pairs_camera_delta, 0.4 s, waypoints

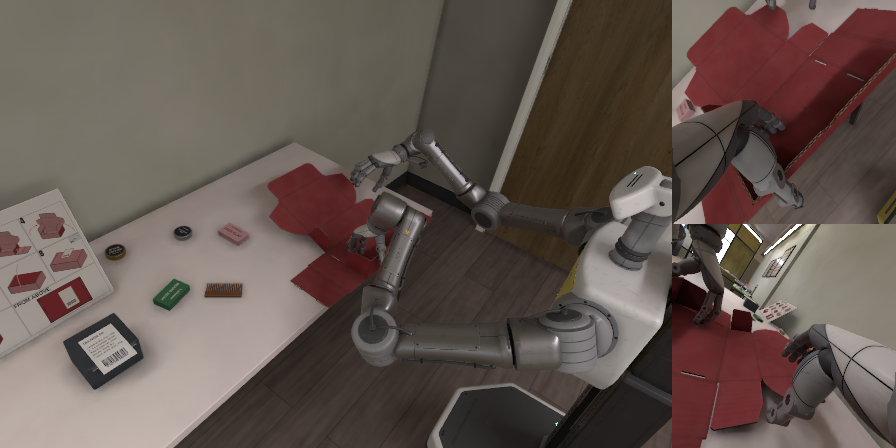R 108 -132 1592, -52 79 32, -71 -19 -67, 83, tips 11 2 134, 24 101 135, 7 100 135, -11 102 131. L 108 104 1382, 11 89 45, 59 31 -75, 102, tips 9 7 133, 25 -109 135, 6 -113 133, -11 -109 131. Base. Camera 1748, 9 -78 -62

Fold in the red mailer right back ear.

R: position x=-18 y=+37 z=+16 rotation rx=-4.0 ry=-4.6 rz=+7.2 grip=+1 thumb thumb_x=+0 thumb_y=+0 thumb_z=+0 middle middle_x=+0 middle_y=-1 middle_z=+0 ring ring_x=+0 ring_y=-1 ring_z=+0 | L: position x=+2 y=+13 z=+5 rotation rx=-2.5 ry=+1.4 rz=-2.3 grip=-14 thumb thumb_x=+0 thumb_y=-2 thumb_z=+1 index index_x=+0 index_y=+0 index_z=+0 middle middle_x=+1 middle_y=+8 middle_z=+6 ring ring_x=+0 ring_y=+0 ring_z=+0 | base forward=+0 left=+0 turn_left=+0.0
